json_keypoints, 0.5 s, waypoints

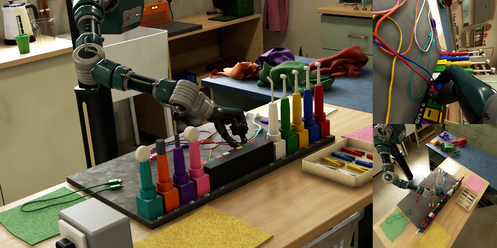R 660 -379 63, 55 -18 -81, 37 93 5, 4, tips 16 33 124, 16 59 126, 6 45 62, -10 43 56, -22 42 51. Base. Camera 1229 -1849 710, -42 84 -34, 90 42 -8
{"arm": {"points": [593.1, -356.9, 160.7, 655.1, -389.8, 62.5, 664.1, -367.3, 63.7], "thumb": [15.6, 32.9, 124.3], "index": [15.6, 59.2, 125.6], "middle": [6.2, 45.1, 62.1], "ring": [-10.0, 43.2, 55.8], "little": [-21.9, 41.9, 50.9]}, "base": [0.0, 0.0, 0.000]}

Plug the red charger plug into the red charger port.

{"arm": {"points": [596.5, -359.5, 160.6, 659.3, -390.6, 62.6, 666.8, -372.1, 63.6], "thumb": [18.1, 60.0, 114.2], "index": [21.1, 32.3, 113.5], "middle": [6.1, 45.2, 62.0], "ring": [-10.1, 43.5, 55.6], "little": [-21.5, 41.9, 50.9]}, "base": [0.0, 0.1, -0.001]}
